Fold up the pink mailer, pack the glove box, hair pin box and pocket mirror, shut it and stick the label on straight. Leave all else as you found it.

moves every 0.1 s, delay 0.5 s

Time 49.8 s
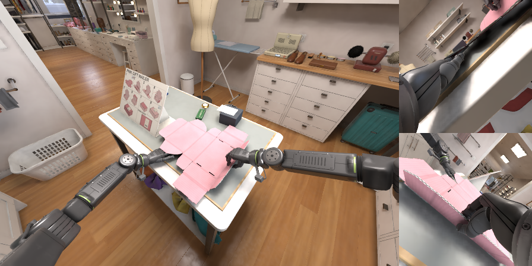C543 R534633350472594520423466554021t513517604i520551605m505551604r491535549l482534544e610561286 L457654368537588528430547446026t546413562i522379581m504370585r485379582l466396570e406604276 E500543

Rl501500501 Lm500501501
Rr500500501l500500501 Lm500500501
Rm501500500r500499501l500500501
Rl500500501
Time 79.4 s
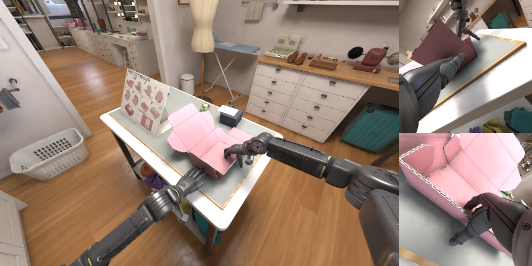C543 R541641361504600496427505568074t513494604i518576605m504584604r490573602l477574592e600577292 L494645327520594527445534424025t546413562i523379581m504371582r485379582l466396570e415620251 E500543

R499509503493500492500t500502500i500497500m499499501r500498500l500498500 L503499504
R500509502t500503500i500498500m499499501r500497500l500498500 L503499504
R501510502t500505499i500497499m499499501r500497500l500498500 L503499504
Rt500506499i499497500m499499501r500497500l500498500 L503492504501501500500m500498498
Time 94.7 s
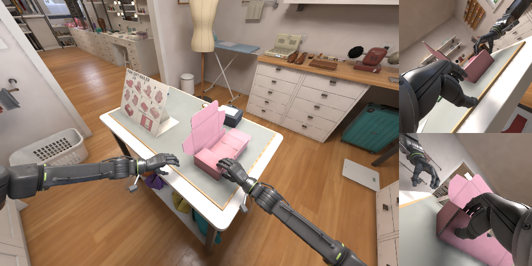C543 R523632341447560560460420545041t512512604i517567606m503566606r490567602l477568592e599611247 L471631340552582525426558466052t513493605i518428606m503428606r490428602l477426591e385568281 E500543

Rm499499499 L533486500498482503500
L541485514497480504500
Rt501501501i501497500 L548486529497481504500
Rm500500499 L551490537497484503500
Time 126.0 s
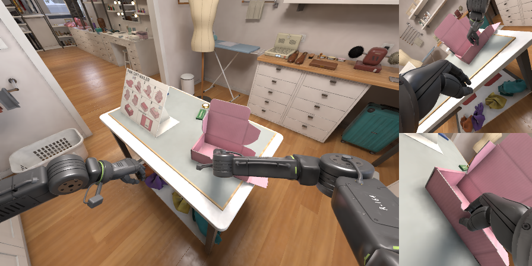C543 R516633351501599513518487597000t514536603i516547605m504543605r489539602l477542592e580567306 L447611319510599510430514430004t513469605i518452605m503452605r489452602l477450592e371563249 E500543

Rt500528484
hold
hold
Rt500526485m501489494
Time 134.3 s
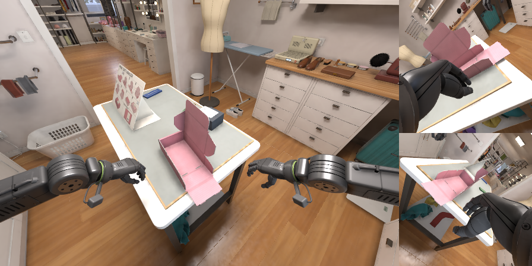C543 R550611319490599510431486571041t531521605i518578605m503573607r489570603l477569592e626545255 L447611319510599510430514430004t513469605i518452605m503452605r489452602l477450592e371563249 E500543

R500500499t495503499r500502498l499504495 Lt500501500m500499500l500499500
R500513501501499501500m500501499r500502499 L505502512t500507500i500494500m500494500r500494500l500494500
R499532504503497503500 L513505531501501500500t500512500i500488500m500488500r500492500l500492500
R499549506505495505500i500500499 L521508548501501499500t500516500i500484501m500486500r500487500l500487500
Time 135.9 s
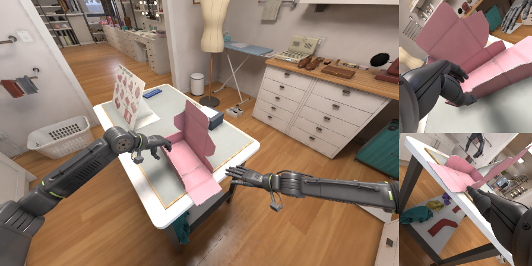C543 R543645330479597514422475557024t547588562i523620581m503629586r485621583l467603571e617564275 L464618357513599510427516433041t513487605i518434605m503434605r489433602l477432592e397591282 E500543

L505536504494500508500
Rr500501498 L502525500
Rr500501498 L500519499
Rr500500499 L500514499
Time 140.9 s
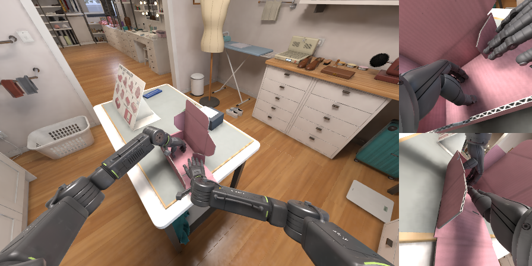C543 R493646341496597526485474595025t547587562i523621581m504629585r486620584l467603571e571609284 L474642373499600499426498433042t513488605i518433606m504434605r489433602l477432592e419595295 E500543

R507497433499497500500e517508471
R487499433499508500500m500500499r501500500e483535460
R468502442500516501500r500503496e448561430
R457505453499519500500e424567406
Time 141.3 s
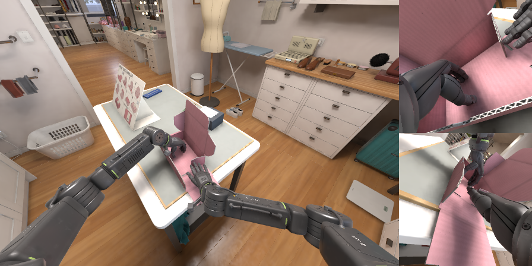C543 R500645328491596525466473590025t547587562i523621581m504629586r485621583l467603571e587606279 L474642373499600499426498433041t513488605i518434605m504434605r489433602l477432592e418595295 E500543

R451509465499519500500e410555400
R445514474499518499500e403534412
R442516488500516499500e406517436
R446515510500513499500
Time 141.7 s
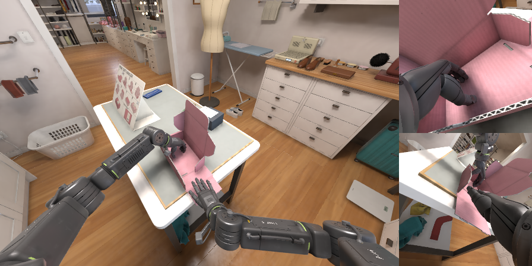C543 R499645308491596525467473591025t547587562i523621581m504628586r486619586l467603571e586613266 L473642373499600499426498433041t513488605i517434605m503434605r489433602l477432592e418595295 E500543

R458511528500509499500e442499507 Li501498500
R479506534e468498519
R500501530501500500500e491499512
R519498523501495501500e513501502 L499505499
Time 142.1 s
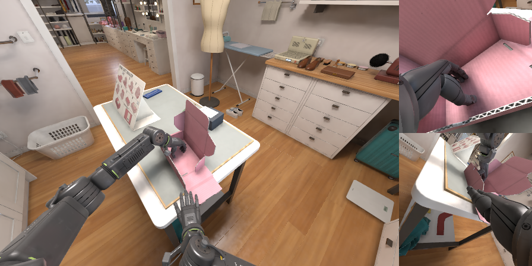C543 R483648299496597525486474596025t547587562i523621581m504629585r486619585l467603571e558628239 L474642373499600499426498433042t513488605i517433605m503434605r489433602l477432592e419595296 E500543

R530496520501491501500 Li500498501
R533495523500487501500l500499501
R531493528500484500500 Li500499501
R526492530500482500500l499500500
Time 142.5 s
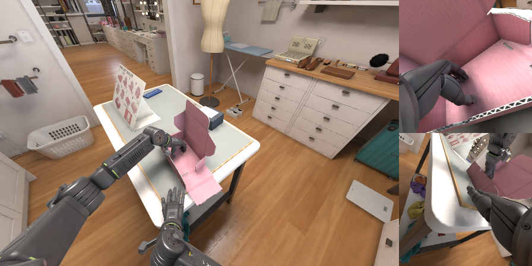C543 R474651308499597525493475596025t547587562i523621581m504629585r486619585l467603571e543628241 L474642373499600499426498433041t513488605i518433605m504434605r489433602l477432592e419595295 E500543

R522492528500481500500r498503495
R518494526500481500500l500501500
R516495523500481500500m498503498r500502497 Li500500499
R515496522500481500500m498503497r500502497
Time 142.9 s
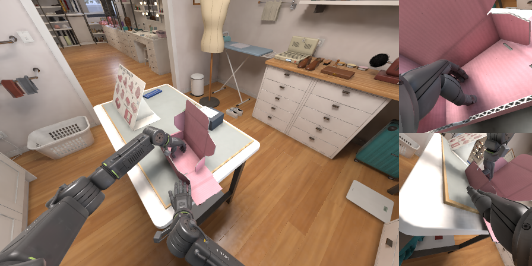C543 R482650315495597525481474595025t547587562i523621581m504629585r487619586l467602572e553628244 L474642373499600499426498433042t513488605i518433606m503433605r489433602l477432592e419595296 E500543

R514497522500481500500r500499500
R512498522500481501500m499498502l500500499
R509498523499481501500m501500500r500503496 Li500500501
R508498523499481500500i500502497m501500500l499500500
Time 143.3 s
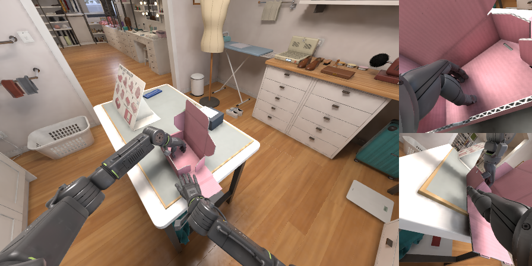C543 R488648323490597524462474589024t547587562i523620581m504627587r485620585l466604571e565626253 L473642373499600499426498433042t513488605i518433606m503434605r489433602l477432592e418595295 E500543

R508498524499482500500i501503497m501503496l497500500
R506499522499483500500l497500500
R504499520499484501500i501502498l496500500e515476532 Li500501500
R502500517499485501500i501501499l495500500e512476530
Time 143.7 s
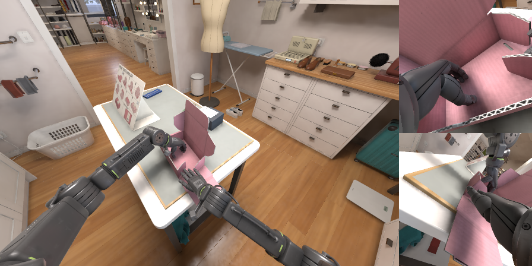C543 R492647329485596522444474578022t547587562i522619583m503626590r486617587l469603572e575621262 L473642373499600499426498433041t513488605i518433605m503434605r489433602l477432592e418595295 E500543

R498499514499486501500m500499500l496500499 Li500501500
R495499511500489500500m500503496l497498502 Lm500498501
R492499507500492500500i501499500l498499500
Ri501500499
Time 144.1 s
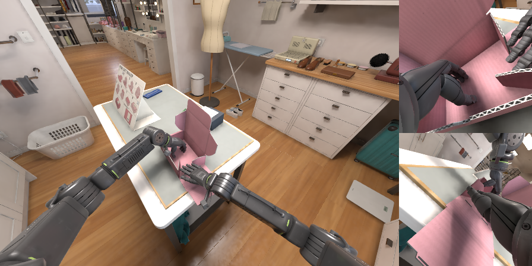C543 R494647336482597518429474566024t547587562i522621581m504626589r486619585l468604571e581613272 L474642373499600499426498433042t513488605i518433606m503434605r489433602l477432592e418595295 E500543

Rm500503496l500500499
Rl502500500
Rm500499500
Ri501500500m500503497l501503497
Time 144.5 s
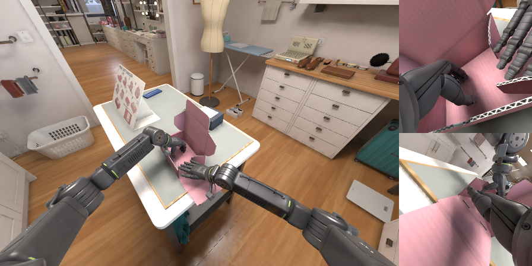C543 R493647340479597515421474555023t547587562i522621581m504626590r486619585l465602573e583608279 L473642372499600499426498433041t513488605i518434605m503434605r489433602l477432592e418595295 E500543

Li499501500
R500495499501502501500
R501482497503507504500m500500499l499501498 Lm500498501
R502471492505513507500i501500500m500500499 Li500502500
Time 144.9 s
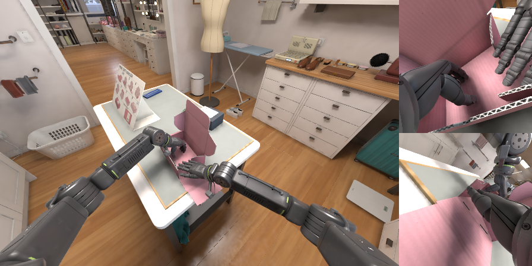C543 R492647340479597515420474554023t547587562i522621581m504625590r486619585l467600576e582607280 L473642372499600499426498433041t513488605i518433605m503434605r489433602l477432592e418595295 E500543

R504468485507517509500m500500499l499501498
R507474475508519509500i501500501m500503496
R511485463508521508500i501501500m500503496l500502497
R515495452507521506500i499500500
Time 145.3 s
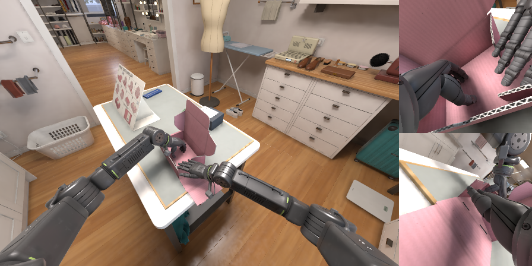C543 R492645340478596516422473556024t547587562i523620581m504628587r486620585l467603573e582608279 L474642372499600499426498433041t513488605i518433605m503434605r489433602l477432592e418595295 E500543

R519502444505519504500i499500499 Li499502500
R522506440503516502500i499500499r499500500
R524508439501514500500i499500500
R527511441499511499500i500500501 Lm500498501
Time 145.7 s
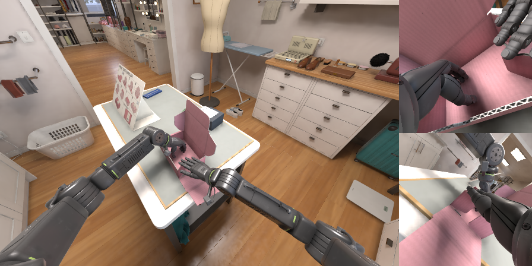C543 R494636334473592528436461567024t547587562i524621581m504626589r486620585l467602573e583615266 L474642372499600499426498433041t513488605i518434605m503434605r489433602l477432592e418595295 E500543

R532516445497509498500r500500499
R536521449495506497500e529477446
R539524453494504496500i500501499m500499500 Li500503500
R535522459494503496500m500503496r500504495l500499500
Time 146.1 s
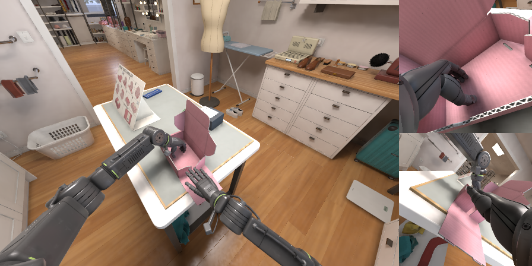C543 R500637316476590537452456576023t547587562i522621581m504626589r485619585l467602574e584621241 L474642373499600499426498433041t513488605i518433605m503434605r489433602l477432592e418595295 E500543

R524515472
hold
R504503494m500503496l499503496
hold
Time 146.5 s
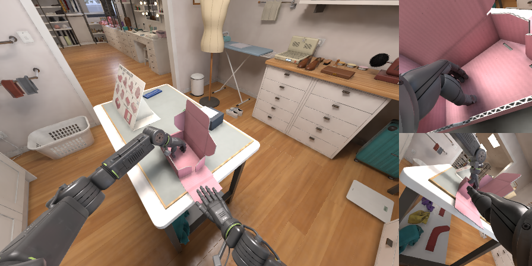C543 R511643299481592535457460581023t547587562i522621581m504625590r485617588l467602573e591616222 L474642373499600499426498433042t513488605i518433605m503434605r489433602l477432592e418595295 E500543

Rm500499500
Rm500503497
hold
R501506502 Li499503499
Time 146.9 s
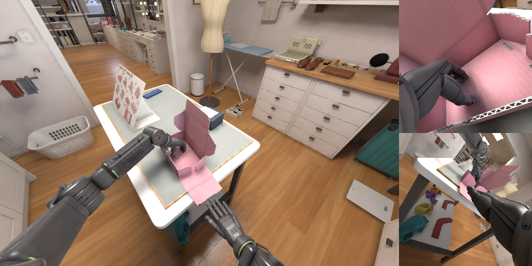C543 R517647293483593532458464583024t547587562i522622580m504626589r485619586l467600576e596610216 L473642373499600499426498433041t513488605i518434605m503434605r489433602l477432592e418595296 E500543

R505518508499499499500m500500499
R508530511498499499500m500500499
R507534511m500500499 Li500501500
R503530510m500499500 Li501499501m500498502
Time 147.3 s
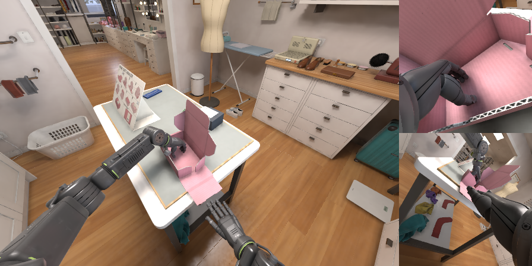C543 R517647292484593532458464583025t547587562i522622580m504627588r485619585l467601574e596610216 L473642373499600499426498433041t513488605i518434605m503434605r489433602l477432592e418595295 E500543

R496519512m500503496 Li501498501
R491509515 Li501497501
R488502518
R488495518499500499500 Li500497500
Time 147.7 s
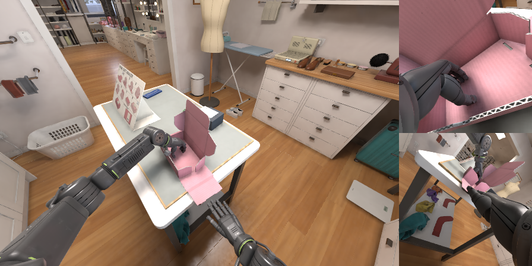C543 R519654295484594531457465583024t547587562i522622580m504626590r485619585l467602574e596611218 L473642373499600499426498433040t513488605i517436604m503434605r489433602l477432592e418595295 E500543

R488486517497500498500
R489481514495500497500 Li500496500
R492484508i500499501l500499500
hold
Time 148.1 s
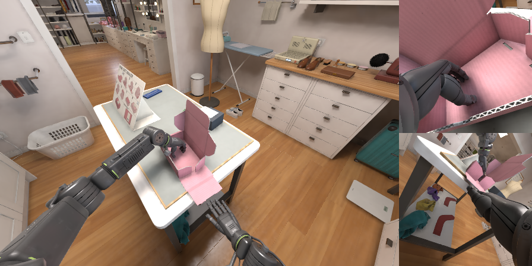C543 R517659300484594530457466583024t547587562i522622580m504626589r485619585l467602574e593614221 L473642373499600499426498433041t513488605i518436605m504433605r489433602l477432592e418595296 E500543

Rm500499500
Rm500503496l499503496
hold
R499499501
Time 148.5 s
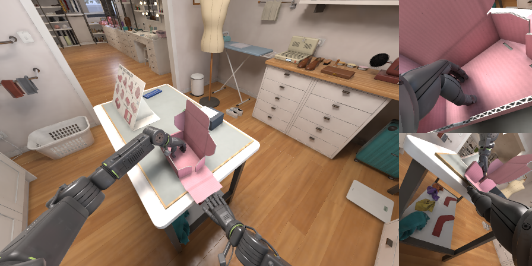C543 R514654304486595527456470585024t547587562i522621581m504626589r485619585l467601574e591617228 L473642373499600499426498433041t513488605i518434605m504434605r489433602l477432592e418595295 E500543

R493499512i501500499m500503496
R485499526l500502497 Li501499501
R478499537m500499500e479513536
R476499540m500503497r500502497e476513539 Lm500499501
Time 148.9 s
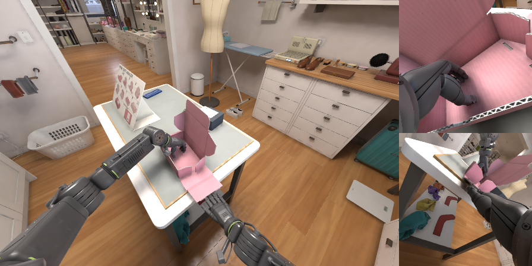C543 R514654304487596526456471585023t547587562i522620582m504626590r485619585l467601575e591617229 L473642373499600499426498433042t513488605i518433605m504434605r489433602l477432592e418595295 E500543

R480496532502500501500
R487493520505499503500 Li501500500m499499501
R492488511m500500499 Li500499500
R495485508504500502500i499501499m500500499 Li500500499
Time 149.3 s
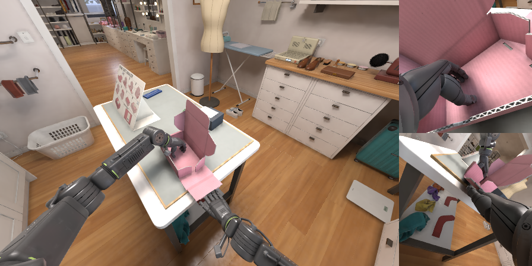C543 R510654310487596526456471585023t547587562i523620581m504626590r485620585l467601574e587620235 L473642373499600499426498433042t513488605i518433606m504433606r489433602l477432592e418595296 E500543

R494483509m500500499
R493483510m500499500
R492484511i499503497m500504495
R492486512m500505493
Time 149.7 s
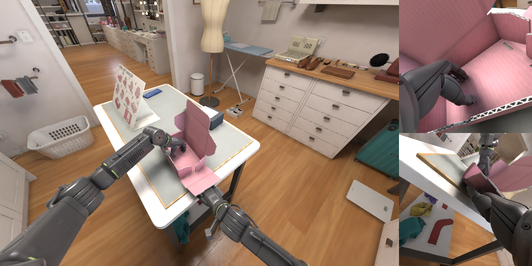C543 R505652319485595529456467584023t547587562i523619582m504628587r486619585l467601574e583622242 L473642373499600499426498433041t513488605i518433606m504434606r489433602l477432592e418595295 E500543

R491488513m500507491
R491490513m500507491 Lm500498501
R492492512m500507490
R493494510i500500501m500507490
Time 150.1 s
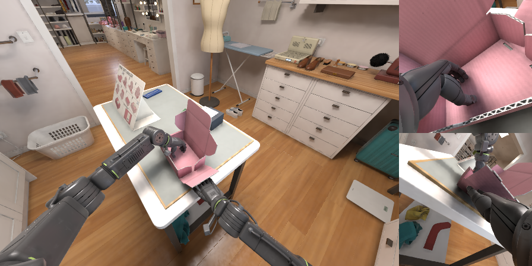C543 R503647322484594531456466583021t547587562i522619583m504623592r486619585l467602574e581622245 L473642373499600499426498433041t513488605i518434605m503434605r489433602l477432592e418595295 E500543

R495489508501499501500m500506490 Li500501501
R497481506502498501500l500499500
R499474505503497502500i501500500m500504492
R499470504504497502500i501501499m500505492 Li499501500
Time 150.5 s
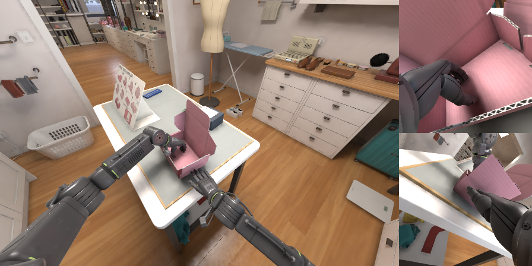C543 R501644326484594530457466583023t547587562i522621580m504625590r486619585l467602574e578623249 L473642373499600499426498433041t513488605i518433605m503434605r489433602l477432592e418595295 E500543

R499470505505498503500m500504495l499503496
R497473505505498503500
R498481504504499502500m500501500
hold
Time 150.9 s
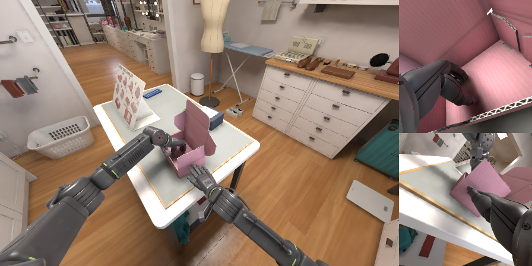C543 R499639328483593532456464582024t547587562i522621581m504628584r486619585l467600576e577622252 L473642373499600499426498433042t513488605i518433605m503434605r489433602l477432592e418595295 E500543

Rm500500501
Rm500500501
Rm500500501
Rm500499502 Li499502500
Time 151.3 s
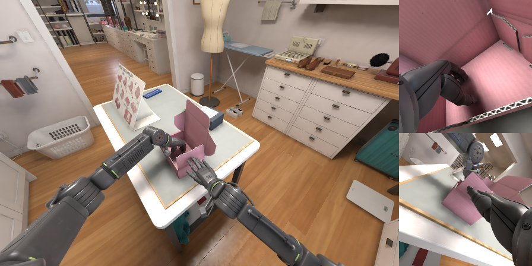C543 R499630330479591536455458579027t547587562i523622580m504631580r486619585l467601575e578622255 L474642373499600499426498433041t513488605i518434605m503434605r489433602l477432592e418595295 E500543

Rt501499501i500499501m500498504l500500499
Rt513488508i499494507m500494507
Rt519465522i497483516m500484514r501496504l501500499 Lm501499502
Rt505441535i496475519m500477516r503484512l504497503
Rt471426535i496476516m500473513r503477515l507492507
Rt451436521i498483509m500479509r502481510l507490508 Li500501500
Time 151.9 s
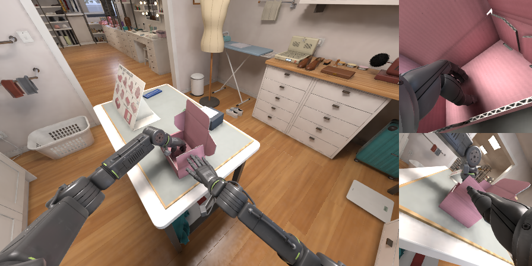C543 R499629330479590537455457579026t547587562i523622580m504631582r485620585l467601574e578621255 L474642373499600499426498433041t513488605i518434605m503434605r489433602l477432592e418595295 E500543

Rt462462507m500484505r501489504l505494505 Lm500498501
Rt481479497m500487502r501496501l502497502
Rt491491497m499490500r501496500l501499501 Li501500500
R499499501t494500500i500498501r500495500l501499501
